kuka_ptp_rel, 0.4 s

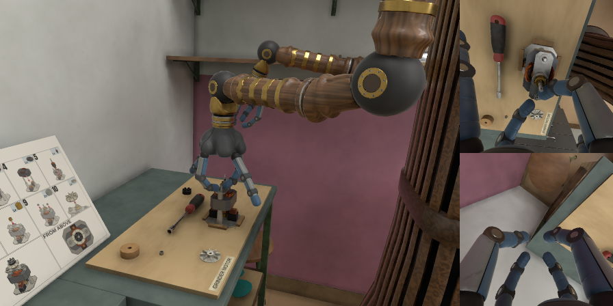R joints -47 -24 51 115 8 -77 -76, 524 -427 247, 39 -16 -91, 23 97 -7, 44, tips 0 -32 179, 32 0 179, 0 31 179, -31 0 179. L joints -16 -1 -17 91 -1 -90 88, 455 -3 122, 0 1 -100, -57 -82 -1, 14, tips 0 17 163, 144 0 159, 1 -17 163, -145 0 158. Torso joints 777. Base. Camera 199 815 471, 26 -93 -27, -96 -29 4

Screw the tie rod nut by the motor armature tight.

R: GRIP(44.0)
L: PTP_REL {A1 0.10, A2 -0.15, A3 0.12, A4 0.13, A5 0.19, A6 0.20, A7 2.06}
L: SET_middle({middle_x -1.0, middle_y 0.0, middle_z -0.1})
